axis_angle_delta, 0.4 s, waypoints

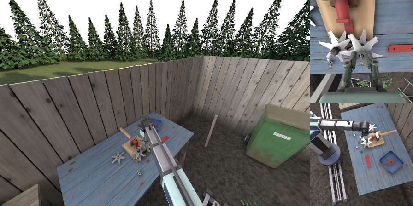R 625 417 123, 0 0 -100, 87 -49 0, 27. Base. Camera 43 192 840, 85 21 -48, 24 -97 0

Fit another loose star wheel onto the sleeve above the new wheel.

position: 0.0 0.0 -2.3; gripper: 0.0
base: 0.0 0.0 0.0
